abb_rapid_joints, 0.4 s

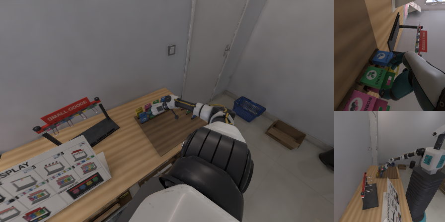R joints -8 60 85 107 -34 -120, 466 -509 100, 71 -26 -66, 35 94 1, 62, tips 15 9 125, 24 85 125, 6 86 125, -10 40 66, -21 39 60. Torso joints 449. Base. Head -56 46. Camera 36 -73 732, 39 -57 -72, -82 -57 0
MoveAbsJ [-7.6,59.8,85.4,107.5,-34.1,-119.6], vmax, fine, tool0;
g_MoveTo 61.9;
Set_thumb [15.3,8.7,124.6];
Set_index [23.5,85.4,125.3];
Set_middle [6.2,85.7,125.1];
Set_ring [-9.6,40.2,66.4];
Set_little [-21.2,38.6,59.8];
Set_torso [448.8];
Set_base [0.0,0.0,0.0];
Set_head [-55.6,46.0];

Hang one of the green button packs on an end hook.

MoveAbsJ [-7.2,59.4,85.2,106.7,-34.5,-119.3], vmax, fine, tool0;
g_MoveTo 62.1;
Set_thumb [15.4,8.5,124.5];
Set_index [23.5,85.5,125.3];
Set_middle [6.2,85.3,124.4];
Set_ring [-9.6,39.5,65.9];
Set_little [-21.0,38.6,59.7];
Set_head [-55.5,45.9];
